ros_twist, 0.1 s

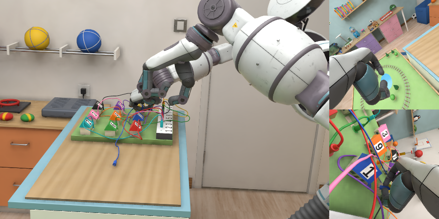R 706 -568 85, -7 -61 -79, 99 -11 0, 0, tips 24 44 133, 27 70 135, 9 56 79. L 523 457 406, 0 0 -100, -100 0 0, 7, tips 24 -38 133, 26 -78 135, 8 -54 93. Base. Camera 446 1441 688, 7 -96 -28, -99 -9 5

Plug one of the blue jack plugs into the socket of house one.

right_twist: {linear: {x: -0.004, y: 0.002, z: -0.011}, angular: {x: 0.00, y: 0.00, z: 0.00}}
right_gripper: {position: 0.000}
right_thumb: {thumb_x: 0.000, thumb_y: 0.000, thumb_z: 0.000}
right_index: {index_x: 0.000, index_y: 0.000, index_z: 0.000}
right_middle: {middle_x: 0.000, middle_y: -0.003, middle_z: 0.009}
left_twist: {linear: {x: 0.000, y: 0.000, z: 0.000}, angular: {x: 0.00, y: 0.00, z: 0.00}}
left_gripper: {position: 0.008}
left_thumb: {thumb_x: 0.000, thumb_y: 0.000, thumb_z: 0.000}
left_index: {index_x: 0.000, index_y: 0.000, index_z: 0.000}
left_middle: {middle_x: 0.000, middle_y: 0.000, middle_z: 0.000}
cmd_vel: {linear: {x: 0.000, y: 0.000}, angular: {z: 0.00}}
